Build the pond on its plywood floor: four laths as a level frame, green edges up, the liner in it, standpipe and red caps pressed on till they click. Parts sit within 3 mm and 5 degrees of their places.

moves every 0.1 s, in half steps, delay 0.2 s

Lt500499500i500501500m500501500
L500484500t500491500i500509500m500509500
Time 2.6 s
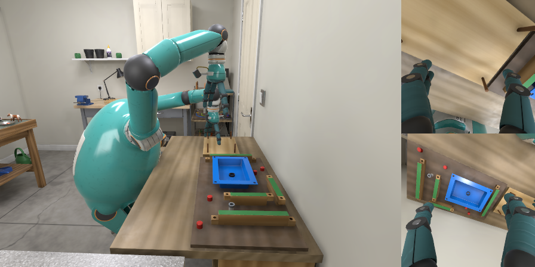C518 R513537444500600499461501592126t500425646i512574647m488574647e462506397 L515595527500600501539501408126t500575645i512426647m488426647e478549590

L500462500t500488500i500512500m500512500e495458495
L500450500t500489500i500511500m500511500e491446495
L500454500t500492500i500511500m500511500
L498470500t500493500i500511500m500511500
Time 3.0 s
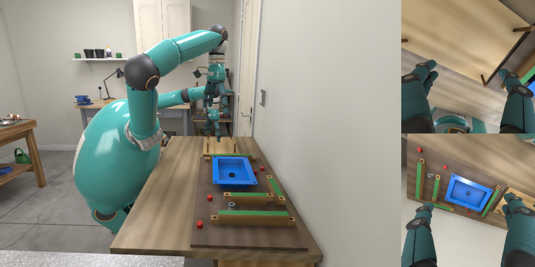C518 R513536444500600499461501592126t500425646i512574647m488574647e462506397 L515587527500600501539500408107t500563646i512439647m488439647e477543590

Lt500494500i500511500m500511500
Lt500494500i500511500m500511500
Lt500494500i500511500m500511500
Lt500493500i500511500m500511500
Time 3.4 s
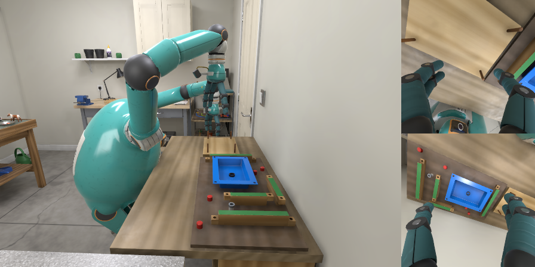C518 R513537444500600499461501592126t500425646i512574647m488574647e462506397 L515585527500600500539500408086t500555646i512452647m488452647e476540589

Lt500492500i500511500m500511500
Lt500491500i500512500m500512500
Lt500491500i500512500m500512500 B500497497
Lt500491500i500506500m500506500 B499493492
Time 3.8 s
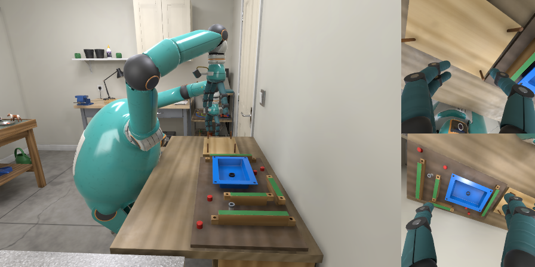C518 R513537444500600499461501592126t500425646i512574647m488574647e462506397 L515585527500600500539501408067t500547646i512463647m488463647e476540589

Lt500491500i500506500m500506500 B498489487
Lt500489500 B497486483
Lt500495499i500502499m500502499 B496482479
Lt500493498i500508498m500508498 B495478474
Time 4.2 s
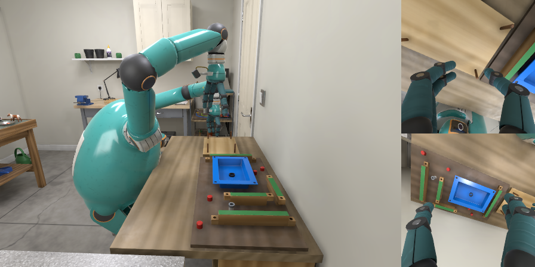C518 R512536437500600499464501593126t500425646i512574647m488574647e460506391 L517585519500600500536500407048t500536646i512471647m488471647e480541583

Lt500495500i500501500m500501500 B494475470
Lt500493499i500504499m500504499 B494472467
Lt500500501i500498501m500498501 B494469464
Lt500499500 B493467461
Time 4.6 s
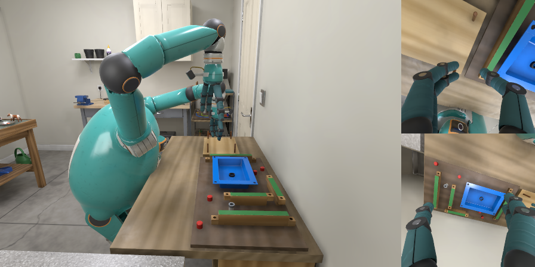C518 R508536418500600499473501596126t500425646i512574647m488574647e452506377 L520585499500600500527500404037t500529645i512475646m488475646e489541565

B492465458
B492464457
Li500499500m500499500 B491462456
B491462456
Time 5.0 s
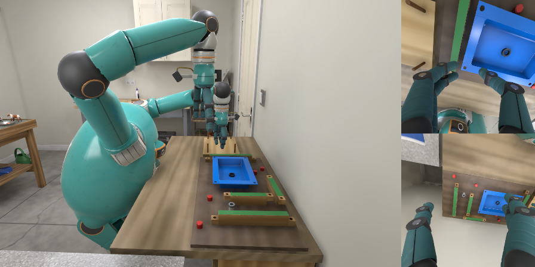C518 R499536391500600499485501599126t500425646i512574647m488574647e439506357 L522585470500600501515501401037t500528645i512474647m488474647e499541540

B491462454
B492462454
B492462456
B492464457
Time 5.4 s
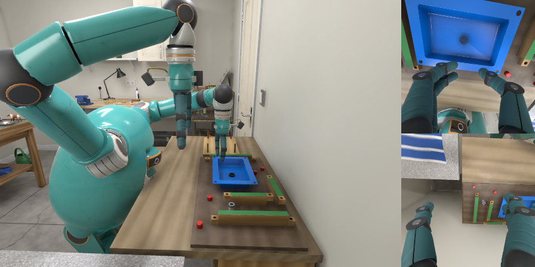C518 R486537363500600499498501600126t500425646i512574647m488574647e422506338 L519585438500600501502501400038t500528645i512473647m488473647e506540510

B492465459
B492467460
B493469464
B494472467
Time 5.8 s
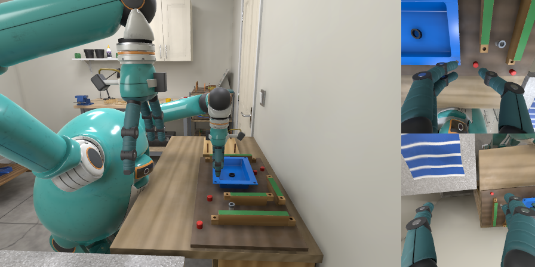C518 R471537338500600500511501599126t500425646i512574647m488574647e404506322 L513585410500600501489501401038t500528645i512473647m488473647e509540483

L501500502 B495475470
B495478473
B496481478
B497485482
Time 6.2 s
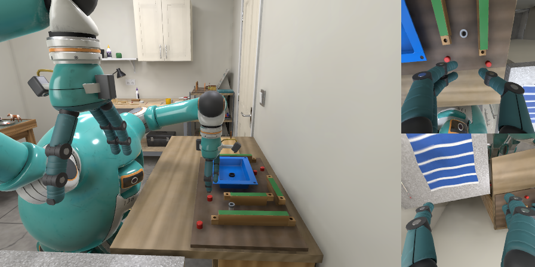C518 R458537322500600500520501598126t500425646i512574647m488574647e389506312 L507585389500600501480501402038t500528645i512473647m488473647e509540462

B498489487
B499493492
hold
hold
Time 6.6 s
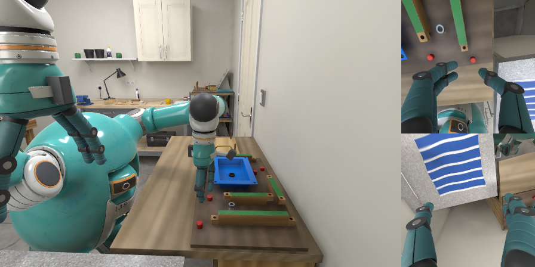C518 R451537315500600500524501597126t500425646i512574647m488574647e383506308 L503585380500600501476501403038t500528645i512473647m488473647e509540453

hold
hold
hold
L524502498500496500500
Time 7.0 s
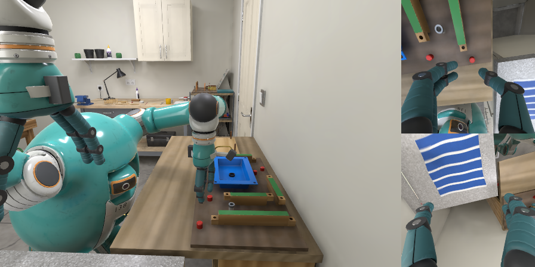C518 R451536316500600499524501597126t500425646i512574647m488574647e383506308 L503585380500600500476500403038t500528645i512473647m488473647e509540453

L551504500500492500500
L578508501500488500500
L596510500500486500500
L605510500500484500500
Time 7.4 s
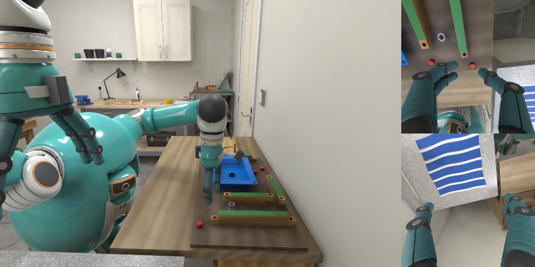C518 R451536315500600499524501597126t500425646i512574647m488574647e383506308 L513586380500600501481500402038t500528645i512473647m488473647e509541453

L605508500499484499500
L599510500499486499500
L591510500499488499500
L565510500500490497500
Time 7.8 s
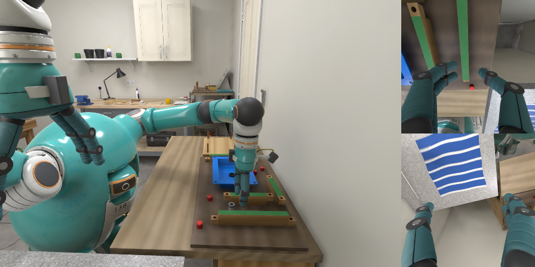C518 R451536315500600499524501597126t500425646i512574647m488574647e383506308 L535588380499600500492500400038t500528645i512473647m488473647e508543448

L540510500500494497500
L520508500
hold
L501500499
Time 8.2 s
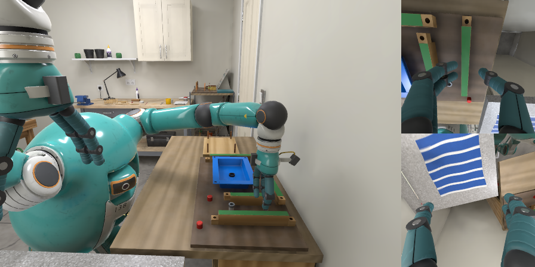C518 R451537315500600499524501597126t500425646i512574647m488574647e383506308 L545590380499600500497500400038t500528645i512473647m488473647e506544443

hold
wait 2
L504518504
L509538508
L510550510501498499500
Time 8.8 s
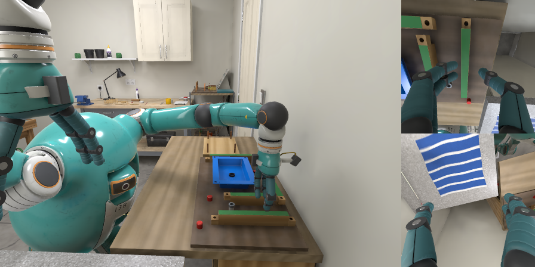C518 R451536315500600499524501597126t500425646i512574647m488574647e383506308 L545590380500600500497500400038t500528645i512473647m488473647e506545443

L507550507
L503542503
L500532500
L499518499
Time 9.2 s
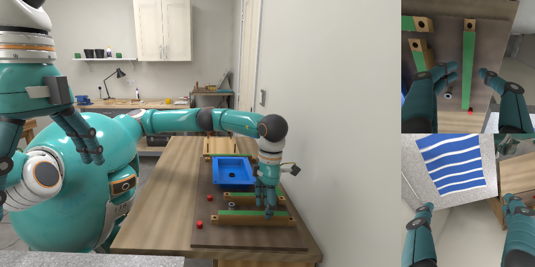C518 R451537315500600499524501597126t500425646i512574647m488574647e383506308 L547600382501600501498501400038t500528645i512473647m488473647e508550445

hold
hold
Lt500496500i500504500m500504500
Lt500489500i500512500m500512500
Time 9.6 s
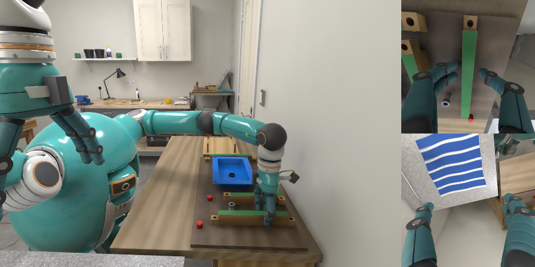C518 R451536315500600499524501597126t500425646i512574647m488574647e383506308 L546604382501600501498501400038t500528645i512473647m488473647e508552445

Lt500489500i500512500m500512500
Lt500494500i500504500m500504500
Lt500494498i500505498m500505498
Lt500486495i500511496m500511496
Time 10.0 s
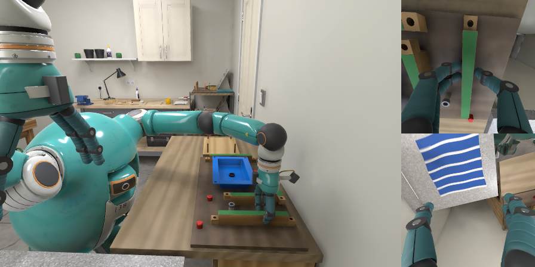C518 R451537315500600499524501597126t500425646i512574647m488574647e383506308 L546604382501600501498501400016t500517645i512484646m488484646e508552446

Lt500479490i500518493m500518493
Lt500479490
Lt500479490i500517493m500517493
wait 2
L500476500
L500450503
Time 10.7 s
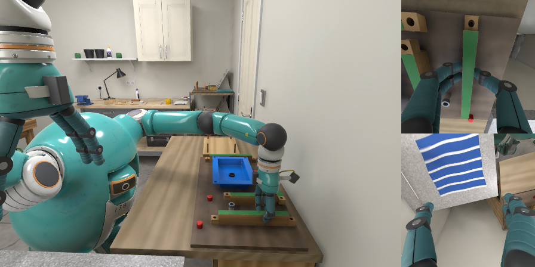C518 R451536315500600499524501597126t500425646i512574647m488574647e383506308 L546604382501600501498501400014t500516644i512485646m488484646e508552446

L499428521500494500500
L496422547500488500500
L496436575499480501500
L495462593500476503500
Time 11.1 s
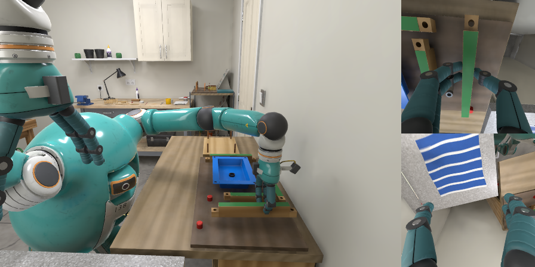C518 R451537315500600499524501597126t500425646i512574647m488574647e383506308 L546590386501600501502501400014t500516644i512485646m488484646e509545450

L495482605500472503500
L495492605501472501500
L495498605501472501500
L493500606500472503500
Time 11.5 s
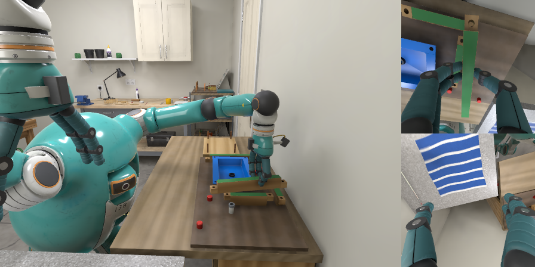C518 R451537315500600500524501597126t500425646i512574647m488574647e383506308 L545585405500600500519500402014t500516644i512485646m488484646e512542472

L493500606499472501500
L495500605499472501500
L493500606500472503500
L492498605501472501500
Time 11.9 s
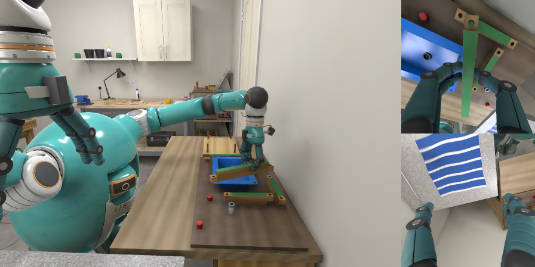C518 R451537315500600500524501597126t500425646i512574647m488574647e383506308 L544585427500600500539499408014t500516644i512485646m488484646e509543495

L493498606501472501500
L495500605500472503500
L495500605500472503500e454492575
L493500606501472501500e449490571
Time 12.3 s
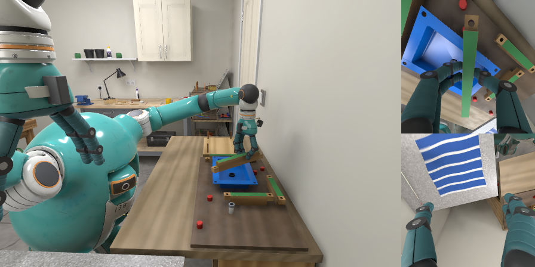C518 R451536315500600500524501597126t500425646i512574647m488574647e383506308 L543585453499600499560500420014t500516644i512485646m488484646e502543513

L493498606501472501500e447492565
L495500605500472503500
L493502606500470503500
L495498608500470500500
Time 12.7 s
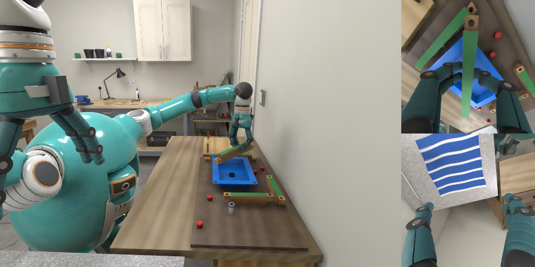C518 R451537315500600499524501597126t500425646i512574647m488574647e382505308 L542585476498600499576501435014t500516644i512485646m488484646e490542528

L495498605500472500500
L495500605501472501500
L495500605501472501500
L493500606501472501500
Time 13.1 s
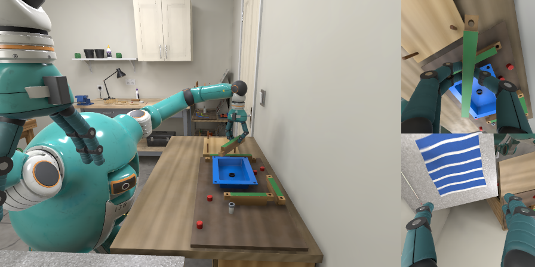C518 R451536315500600499524501597126t500425646i512574647m488574647e382505308 L540585499498600499588501452014t500516644i512485646m488484646e479541538

L492500605501472501500
L493500606501472501500
L495500605500472500500
L496498603500472500500
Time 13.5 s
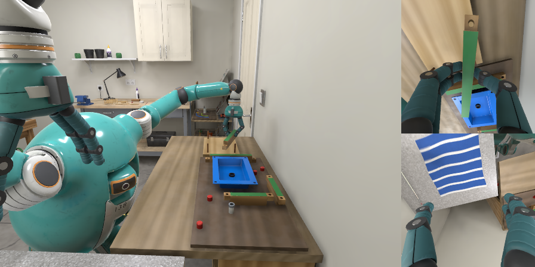C518 R451536315500600499524501597126t500425646i512574647m488574647e382505308 L539585519497600499595502470014t500516644i512485646m488484646e470539543

L495498599501472501500
L495500591501476501500
L496500569503482500500
L497500545503488500500
